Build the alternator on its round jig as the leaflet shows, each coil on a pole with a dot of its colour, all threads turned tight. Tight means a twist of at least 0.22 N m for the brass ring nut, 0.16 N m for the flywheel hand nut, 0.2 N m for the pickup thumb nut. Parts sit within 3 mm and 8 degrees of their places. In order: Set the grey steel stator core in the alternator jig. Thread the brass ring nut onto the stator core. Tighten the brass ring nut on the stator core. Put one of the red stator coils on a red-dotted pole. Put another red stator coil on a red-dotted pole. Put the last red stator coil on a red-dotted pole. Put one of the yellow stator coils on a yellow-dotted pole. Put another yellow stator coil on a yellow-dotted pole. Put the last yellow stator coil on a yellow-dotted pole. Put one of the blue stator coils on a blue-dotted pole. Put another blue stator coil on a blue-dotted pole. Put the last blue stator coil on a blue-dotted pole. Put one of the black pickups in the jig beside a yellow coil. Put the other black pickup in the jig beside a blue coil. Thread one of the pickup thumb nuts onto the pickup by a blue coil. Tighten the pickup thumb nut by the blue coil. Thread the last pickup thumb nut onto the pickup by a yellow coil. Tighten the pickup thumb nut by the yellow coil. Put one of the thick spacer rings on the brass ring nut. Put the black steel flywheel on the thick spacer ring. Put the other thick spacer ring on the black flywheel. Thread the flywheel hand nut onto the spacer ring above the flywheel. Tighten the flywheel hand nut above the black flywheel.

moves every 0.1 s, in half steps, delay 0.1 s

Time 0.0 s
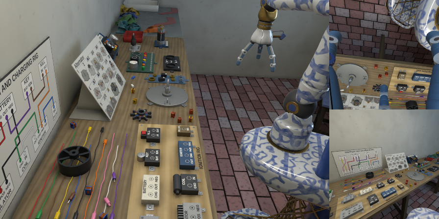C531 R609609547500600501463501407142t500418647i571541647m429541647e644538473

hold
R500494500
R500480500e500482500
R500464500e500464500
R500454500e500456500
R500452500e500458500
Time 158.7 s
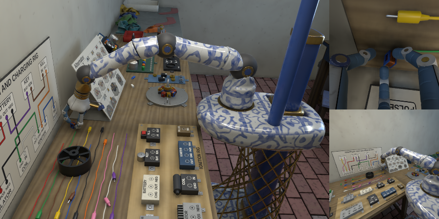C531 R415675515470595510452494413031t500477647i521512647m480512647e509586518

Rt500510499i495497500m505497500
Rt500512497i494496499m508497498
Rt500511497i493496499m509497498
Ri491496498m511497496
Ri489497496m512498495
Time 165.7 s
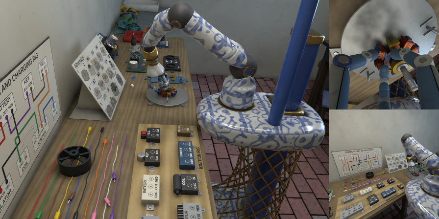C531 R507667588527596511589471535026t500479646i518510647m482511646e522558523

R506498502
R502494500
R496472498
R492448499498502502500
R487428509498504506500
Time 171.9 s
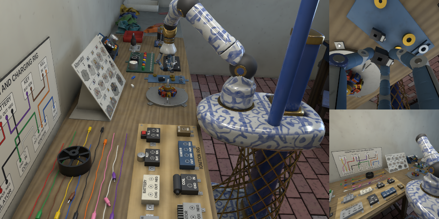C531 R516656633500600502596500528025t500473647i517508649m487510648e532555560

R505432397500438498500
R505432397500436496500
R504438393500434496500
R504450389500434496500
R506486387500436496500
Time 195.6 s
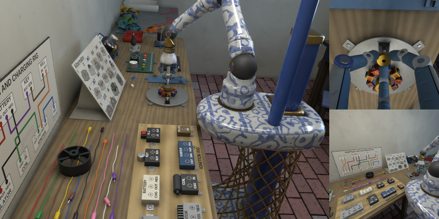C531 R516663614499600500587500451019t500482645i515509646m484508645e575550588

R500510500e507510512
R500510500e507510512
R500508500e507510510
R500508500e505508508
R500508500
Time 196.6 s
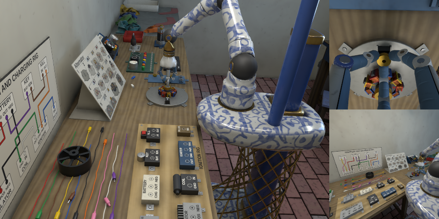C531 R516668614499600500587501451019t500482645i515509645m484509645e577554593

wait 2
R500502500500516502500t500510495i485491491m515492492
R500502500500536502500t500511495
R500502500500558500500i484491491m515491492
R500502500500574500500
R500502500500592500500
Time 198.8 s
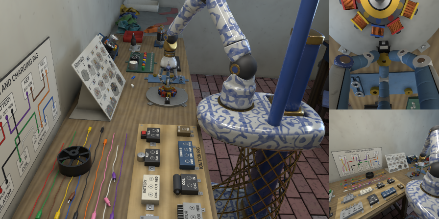C531 R516669614498600500421499562019t500483645i515509645m485509645e554545572

R500502500498612498500
R502502500500612500500
R502502498500610500500
R502502498498610500500
R500502500498612500500
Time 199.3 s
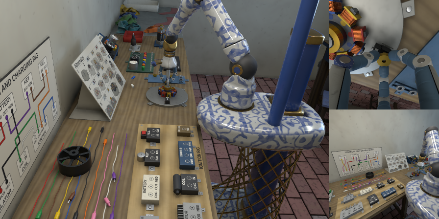C531 R517669614499600500511500599019t500482645i515508645m485508645e548545567

R500502498500612500500
R500502498500610500500
R500502498498612500500
R500502498498612500500
R500502498498612498500
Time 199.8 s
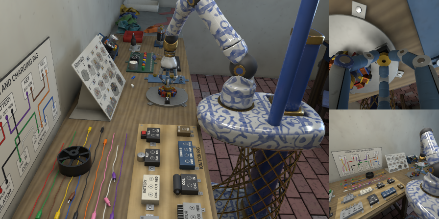C531 R517669614498600500591502542019t500482645i515508645m485508645e541547561

R500502498498610498500
R500502500500610500500
R500502498500610500500
R500502500498612500500
R500502500498610498500
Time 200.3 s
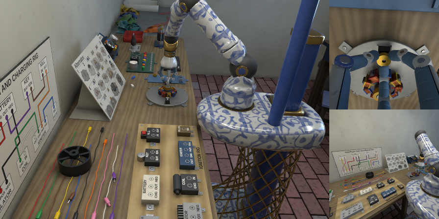C531 R517669613498600500584501446019t500482646i515508645m485508645e533551554

R500502500498604498500
R498502500500566500500
hold
R500502500500506500500
hold
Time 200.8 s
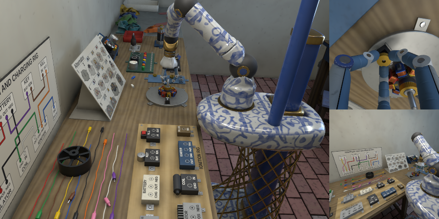C531 R517669613499600500539501408019t500482645i515508645m485508646e528555550

hold
R500500500
hold
hold
hold
R500500500
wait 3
Rt500510495i485493492
R500502500500504498500t500505498i493497496m507495496
R498502500500498498500t500499500i500500501m500500501
R498502500502456498500i501500500m499500500
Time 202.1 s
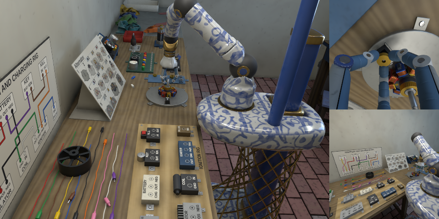C531 R517669613499600500538500407020t500482646i515509645m484508646e527555550

R500502500500410500500t500498500i501501500m498501500
R500502500500388500500t500498500i501500499
R500500500500382500500t500498500m498502500
R500498498500382500500t500499500i501500500m499501500
R500498500500382500500
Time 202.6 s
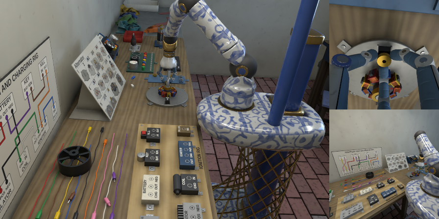C531 R517669613500600500595500468026t500479646i518510645m482510646e532552554

R500500500500382500500
R500500500500384500500
R500498500500382500500
R502498500498382500500
R500498500498384500500
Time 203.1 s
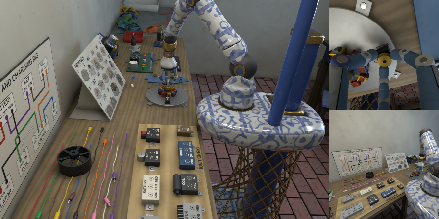C531 R517669613500600501572499570026t500478646i518510646m481510646e540548560

R500500500500382500500
R500500500500382500500
R500498500498384500500t500499500i501501500m499501500
R500500502498384500500
R500500500500384500500
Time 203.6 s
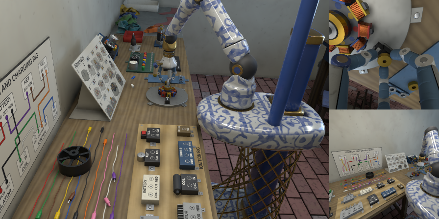C531 R516669613500600500472500596027t500478646i518510646m481510646e547546567

R500500500500382500500t500499501i502501501m499501501
R500498500498382500500t500499501
R500498500498382500500e532502530
R502500500500382500500t500499500m499501500
R502500500500382500500
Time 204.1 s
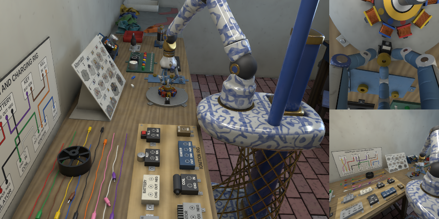C531 R516668613500600500402500519031t500477647i520511646m480512647e555545573

R500500500500384498500
R500500500500384498500
R500500500498384500500
R500500500498382500500
R500500500498382500500
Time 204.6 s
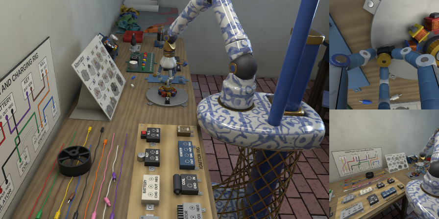C531 R517668614500600500437500422032t500476647i520511646m479512647e562547580

R500500500500382500500
R500498500500384500500
R500498500498384498500e532516530
R500500500498384498500
R500500500498384500500
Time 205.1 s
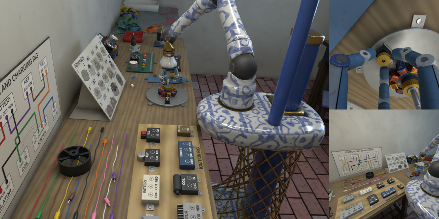C531 R516668614501600500540500408032t500476647i520511646m479512647e570550587

R500500500498390500500
R500500500500430500500
hold
hold
hold
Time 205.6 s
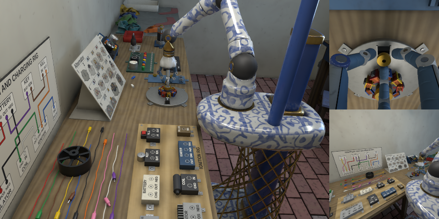C531 R516668614500600501587500450032t500476647i520511646m479512647e575553592

R500500500498502502500t500503500i498499500m503498500
R500500500498504504500t500508500i496498500m504497500
R500500500500506502500t500505500m504497500
R500500498500510500500t500505500i496498500m505497500
R500500498500514500500t500500499i496498500m505497500
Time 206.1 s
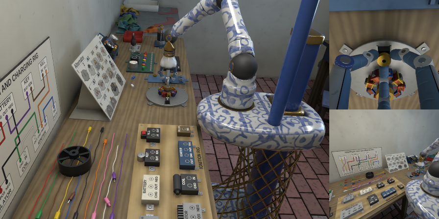C531 R516668614499600500585501447023t500481647i517510647m483510647e576553592

R500500500500518500500t500502499i499499499m501499499
R500500500500528500500t500507497i492496496m507496496
R500500500500540500500t500512495i487493493m512493493
R500498500500558500500
R500498500500576500500m511492494
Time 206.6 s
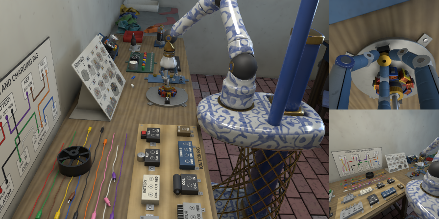C531 R516668614499600500567501426019t500482646i516508646m485509646e574552590

R500498498500592500500i487494493m512492493
R502498498500602500500t500512495i485493492m513491492
R502498500500608500500t500513494i483492491m515490491
R500498500500606500500t500514493m515489491
R500498500498608500500
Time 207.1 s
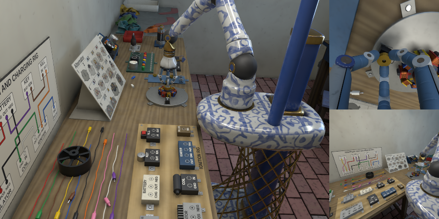C531 R516668614499600500484500401019t500483646i515508646m485509646e568548584

R500498498498608500500
R500498498500606500500
R500498498500606498500
R500498500500608498500
R500498500500608500500
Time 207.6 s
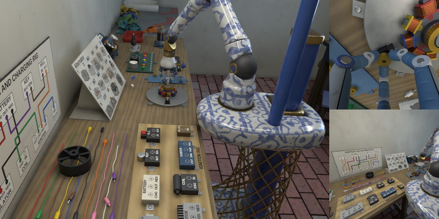C531 R516669614499600500409499459019t500483646i515508646m485508646e561546578

R500498498500608500500
R500498498498606500500e483498483
R500498498498606500500
R500498500500606500500
R500498498500606500500
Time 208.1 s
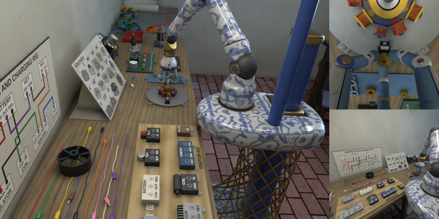C531 R516669614499600500416499555019t500483646i515509646m485508646e554545573

R500498498500606500500
R500498500500606500500
R500498498498608500500
R500498498498606500500
R500498500500608500500
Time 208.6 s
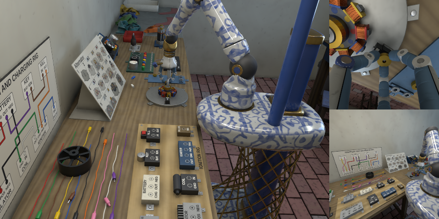C531 R516669613499600500500500600019t500483646i515509646m485509646e548546567

R500498498500606500500
R500498498500606500500
R500498500498606500500
R500498500498608500500
R500500498498606498500
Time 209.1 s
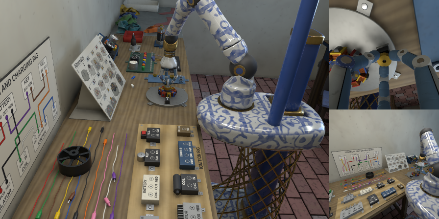C531 R516669614498600500584502554019t500483646i515509646m485509646e541547561

R500498498500606498500
R500498498500608500500
R500500498500608500500
R500500500498606500500
R500498500498606500500e479514481
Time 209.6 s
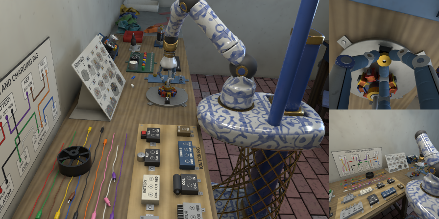C531 R517669613499600500591501459018t500483646i516509646m485509646e533551554

R500500498498606498500
R500500498498600498500
R500498498500562500500
R500498498500522500500
hold
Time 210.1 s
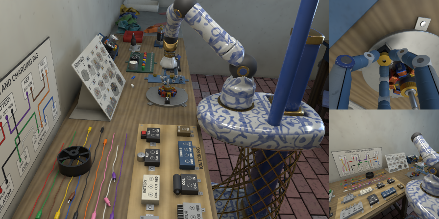C531 R517669613499600500537501407019t500483646i516508646m485509646e527555550

hold
R500500498500502498500t500510496i487493493m512491493
R500500498500498498500t500503499i495498498m504497498
R500498498500456498500t500499500i500501500m499500500
R502500500500408500500i501501500m499501500
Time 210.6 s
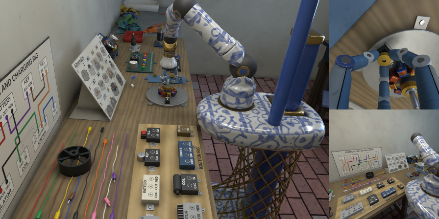C531 R516669613500600500539500408020t500481647i517508646m485508646e527556549

R502500500500384500500t500499499i501501500m498501500
R502498500500382500500t500498500i502500500m498502500
R500498500500382500500t500497500i503501500m497502500
R500500500500384500500t500497500
R500500500500382500500t500499500
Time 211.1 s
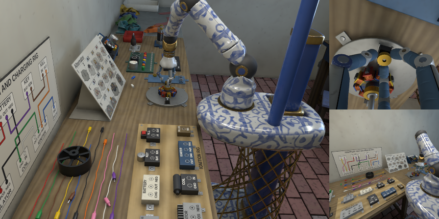C531 R517669613500600500599500488027t500478647i519510647m482511646e533551555

R500500500500382500500t500499500i501501500m498501500
R500498500500384500500
R502498500500382500500t500499500
R500498500498384500500i500501500
R500500500498382500500
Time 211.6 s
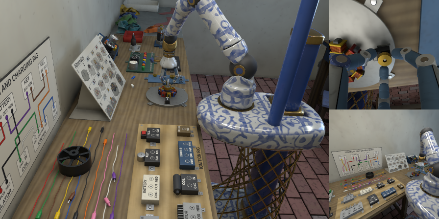C531 R517669613500600501556499583031t500476646i521511647m479512647e541547561

R500500502498384500500
R500498500498382500500
R500498500500384500500
R500500500500384500500e534496530
R500500500498384500500
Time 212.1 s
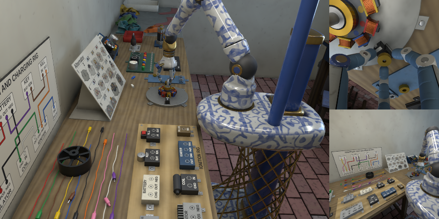C531 R516669613500600501453499588031t500476646i520512647m479512647e548545567

R502500502498382500500
R500500500498382500500
R500500500500384500500
R500500500500384500500
R500500500498384500500
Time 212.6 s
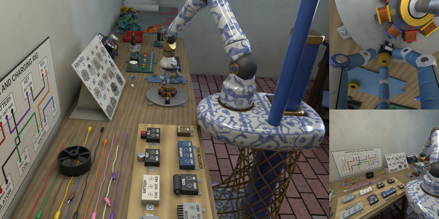C531 R516669614500600501400500499031t500476646i520512647m479512647e557545575

R500500500498384498500
R500500500500384500500
R500498500500382500500
R502498500498382500500
R500500500498384500500
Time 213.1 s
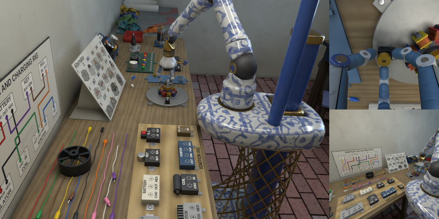C531 R516668614500600501454501411031t500476646i520512647m479512647e564547581

R500502500500384500500
R500500500500382500500
R500500498498384498500
R500500500498382500500
R500500500498392500500
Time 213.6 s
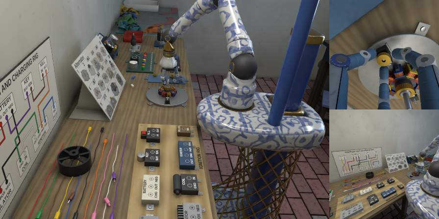C531 R516668613500600500557500418031t500476646i520512647m479512647e571551588

R500500500500432500500
R500500500500476500500
hold
hold
R500500500500502502500t500502500i498498500m502499500
R500500500500504502500t500505500i496497500m504498500
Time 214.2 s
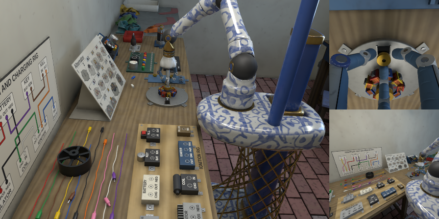C531 R516668614500600500586500448031t500476646i520512647m479512647e575553591

R500498500500508502500i496497500m504498500
R500500500500510500500t500505500i495498500m504498500
R500500500500514500500t500505500i495498500m504498500
R500500500500518500500t500499500i499500500m504498500
R500500498500528500500t500503498i495497497m504497498
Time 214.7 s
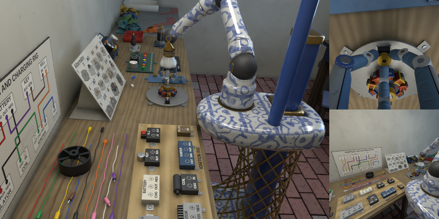C531 R516668614499600500581501442022t500482647i517509647m484510647e575553591

R500500498500540500500t500509496i488493494m510493494
R500500500500558500500t500514494i483491491m514491491
R500500500500576500500i483492491e487492489
R500500500500592500500t500513494i483492491m514491492
R502500500500602500500t500514494i482491490m516491491
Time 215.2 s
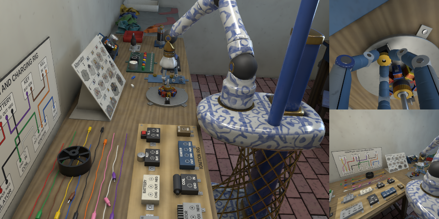C531 R516669613499600500548501412019t500482646i516508647m485509646e572551588

R500498500500606500500t500514493
R500498500500608500500i483490490
R500498500500608500500
R500498500500608500500
R500498498500606500500
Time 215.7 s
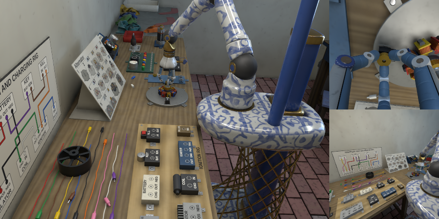C531 R516669614499600500454500411019t500483646i515508646m485509646e565547582

R502498498500606500500
R500498500498608500500
R500498500498606500500
R500498500500606500500
R500498498500608500500
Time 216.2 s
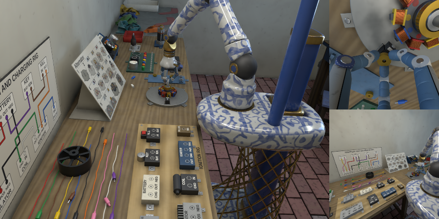C531 R516669614499600499401499490019t500483646i515508646m485509646e558546576

R500498498500608500500
R500500498500606500500m516490490
R500498498500606500500
R500498500498606500500
R500500500498606500500
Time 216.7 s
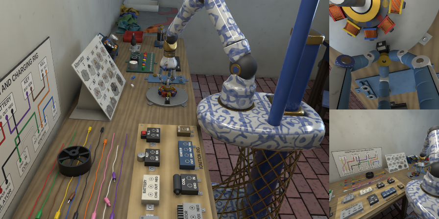C531 R516669613499600500437499578019t500483646i515509646m485509646e551545570

R500498500500608500500
R500498498500608500500
R500500498500608500500
R500498498498604498500
R500498500498606500500
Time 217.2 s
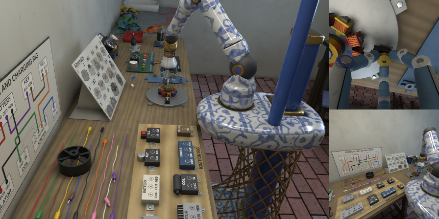C531 R516669613498600500531500595019t500483646i515509646m485509646e544546564

R500500500500606500500
R500500498500608500500
R500498498498608498500
R500498498498606500500e479510481
R500500500500606500500
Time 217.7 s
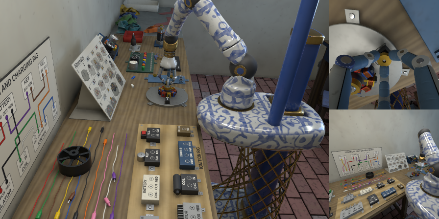C531 R517669613499600500597501526019t500483646i515509646m485509646e537549558

R500500498500606500500
R500500498498608498500
R500500500498608500500
R500500500498606500500
R500498498498600500500
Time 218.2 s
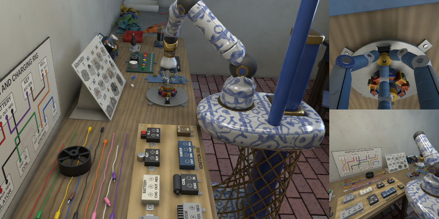C531 R517669614499600500575501433019t500483646i515508646m485509646e530553552

R500498498500562498500
hold
R500500500500504500500
hold
hold
